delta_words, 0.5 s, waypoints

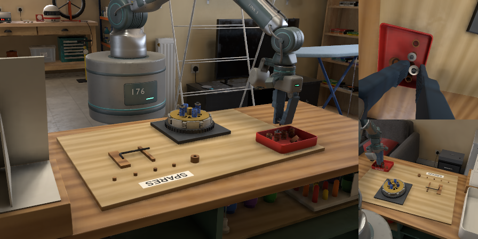R 321 355 1070, 0 100 -1, -43 1 90, 20. Base. Camera 431, 0 32 95, 100 -1 0

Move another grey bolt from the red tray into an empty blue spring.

R left 130 up 40 away 20 cw 45 close 3 B500500500
